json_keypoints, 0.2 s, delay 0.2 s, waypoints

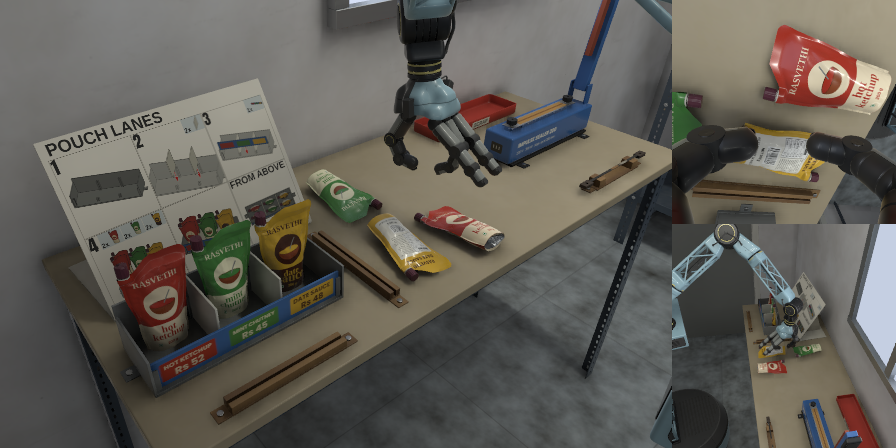R 659 -214 124, -15 4 -99, -99 -2 15, 37, tips 0 -33 158, 30 124 158, 0 28 160, -30 125 156. Base. Camera 197 632 642, 52 -64 -56, -78 -63 0
{"arm": {"points": [676.8, -218.3, 242.7, 687.0, -213.4, 119.8, 630.2, -214.4, 128.5], "thumb": [0.0, -32.7, 157.9], "index": [30.3, 123.8, 157.8], "middle": [0.0, 28.0, 160.1], "ring": [-30.3, 125.1, 156.5]}, "base": [0.0, 0.0, 0.000]}

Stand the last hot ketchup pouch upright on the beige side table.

{"arm": {"points": [674.6, -242.5, 230.9, 676.0, -241.0, 108.7, 630.8, -234.7, 117.0], "thumb": [0.0, -28.4, 156.7], "index": [30.3, 122.4, 158.8], "middle": [0.0, 24.3, 158.5], "ring": [-30.3, 120.9, 160.2]}, "base": [0.3, 0.0, 0.000]}
